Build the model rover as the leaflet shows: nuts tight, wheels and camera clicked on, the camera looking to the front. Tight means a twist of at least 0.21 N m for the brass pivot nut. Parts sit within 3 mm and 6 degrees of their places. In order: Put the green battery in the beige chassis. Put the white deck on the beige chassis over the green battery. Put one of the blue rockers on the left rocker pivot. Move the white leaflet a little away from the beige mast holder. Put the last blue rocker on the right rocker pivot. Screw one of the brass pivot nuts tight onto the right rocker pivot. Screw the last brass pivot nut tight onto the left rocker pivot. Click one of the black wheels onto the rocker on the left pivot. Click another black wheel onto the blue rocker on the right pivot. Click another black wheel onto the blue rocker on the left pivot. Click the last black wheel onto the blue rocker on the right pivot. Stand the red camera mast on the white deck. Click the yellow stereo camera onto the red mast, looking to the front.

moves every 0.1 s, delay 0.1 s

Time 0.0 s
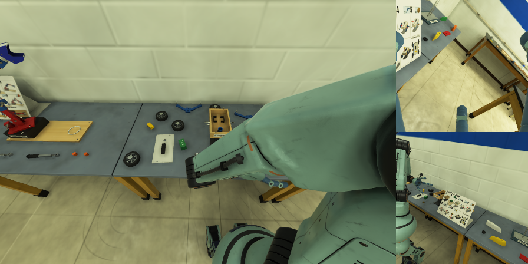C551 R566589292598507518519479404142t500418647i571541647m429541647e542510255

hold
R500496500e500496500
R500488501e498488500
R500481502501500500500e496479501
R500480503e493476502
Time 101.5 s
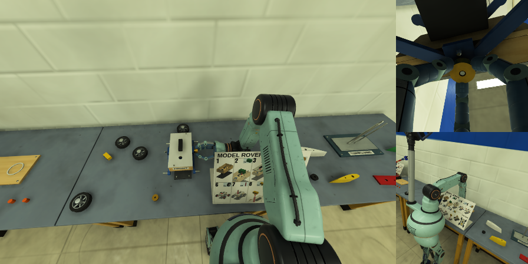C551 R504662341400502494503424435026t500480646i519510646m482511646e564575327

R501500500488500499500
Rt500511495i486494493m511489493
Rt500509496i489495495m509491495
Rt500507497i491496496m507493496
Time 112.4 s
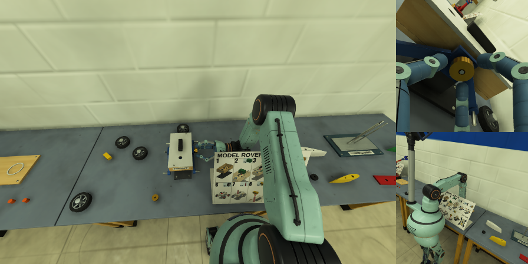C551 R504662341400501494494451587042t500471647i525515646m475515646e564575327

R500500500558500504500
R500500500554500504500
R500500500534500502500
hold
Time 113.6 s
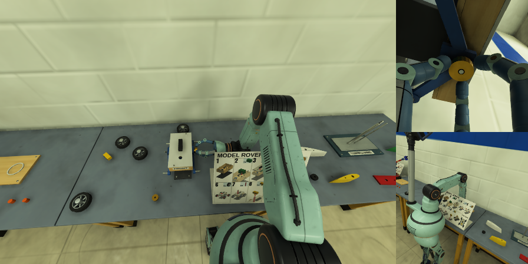C551 R504661341400500494498402520032t500477647i521512646m479512646e564575327

Rt500501500i496498500m504498500
Rt500500499i496498500m502499500
Rt500504498i498498499m503498499
Rt500510496i493496496m508495496
Rt500511496i491495495m510494495
hold
R500500500t500509497
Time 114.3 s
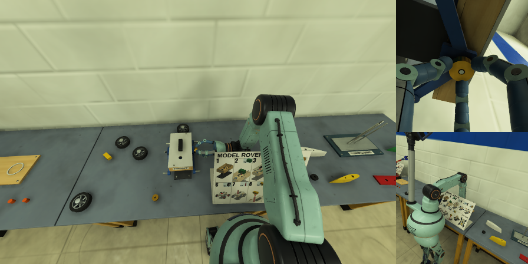C551 R504661341400500494498402520026t500478647i518511646m482510646e564575327

R500500500496500500500
R500500500475500498500
R500500500454500497500
R500500500444500496500
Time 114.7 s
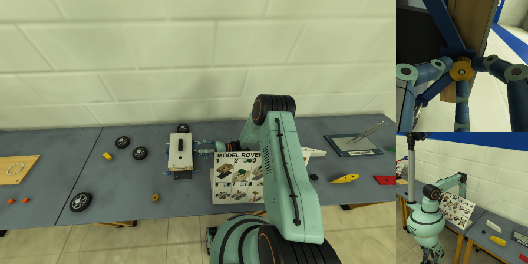C551 R504662341400501494496410544026t500479647i518511646m482511646e564575327

R500500500442500496500t500511496i489494495m511492494
R500500500441500496500t500512495i488493494m512491493
R500500500441500496500i487492494m513491493
R500500500442500496500
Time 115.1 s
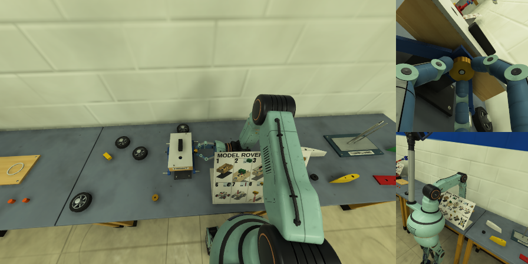C551 R504662341400501493493476597026t500479647i518511646m482510646e564575327

R500499500442500497500
R500499500441500496500i488493494
R500500500442500496500
R501500500442501496500
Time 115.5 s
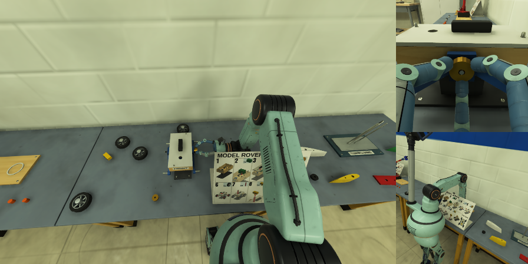C551 R504662341400501493495559581026t500479647i518511646m482510646e564575327

R501500500442501496500
R500500500442500496500
R500500500441500496500
R501499500441500496500
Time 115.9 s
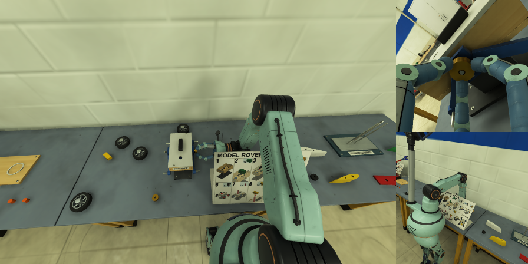C551 R504662341400500493501600496026t500479647i518511646m482511646e564575328

R501499500442500496500
R500500501442500496500
R501500501442500496500
R501500500442500496500
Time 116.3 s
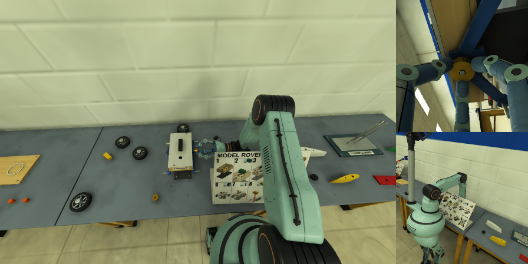C551 R504661341400500493506561421026t500480646i518511646m482511646e564575328

R501500500441500495500
R501500500442500495500
R501500500442500496500
R501500500442500496500
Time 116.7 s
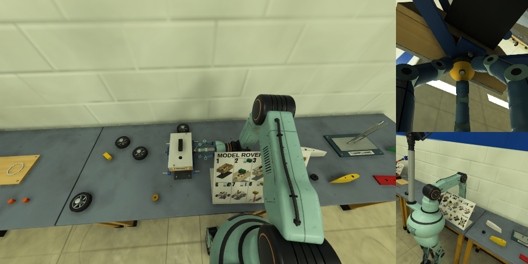C551 R504662341400501493506479403026t500479646i518511646m482511646e564575328

R501500500442500496500
R501500500442500496500i487492494m512489493
R501500500446500496500
R501500500466500498500
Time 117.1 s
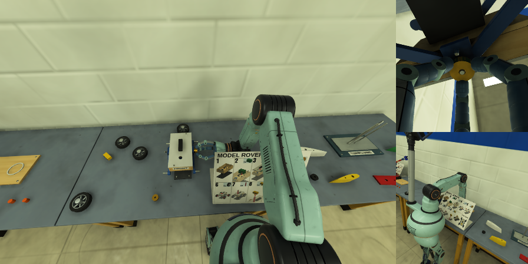C551 R504662341400501493503412452026t500479646i518511646m482510646e564575327

R501500500488500499500
R501500501498500500500
hold
Rt500508497i490494496m510493495
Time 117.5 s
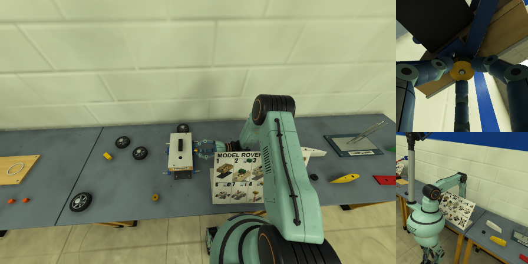C551 R504662341400500493502407462026t500479647i519511646m482510646e564575328

Rt500503499i497498499m503497499
Rt500499500i501500500m499500500
Rt500497500i502501500m497501500
Rt500495500i504502500m496502500
R500500500t500493500i506503500m494504500
Rt500495500m496503500
